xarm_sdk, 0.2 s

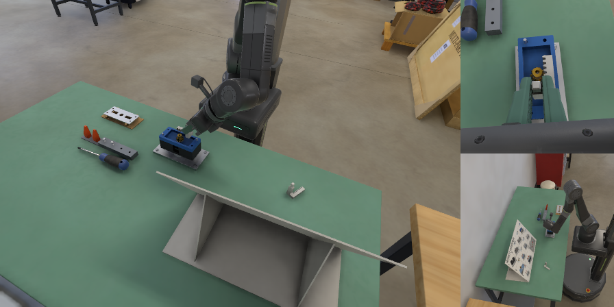R 388 -19 126, 3 -67 -74, -100 -4 -1, 11. Base. Camera 852 330 612, -64 -28 -71, -46 88 7
arm.set_servo_cartesian([387.7, -18.5, 126.2, -179.6, -41.9, -87.7])
arm.set_gripper_position(83)
base.move(0.0, 0.0, 0.0)

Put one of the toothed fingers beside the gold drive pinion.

arm.set_servo_cartesian([387.8, -19.0, 123.9, -179.5, -41.9, -87.8])
arm.set_gripper_position(3)
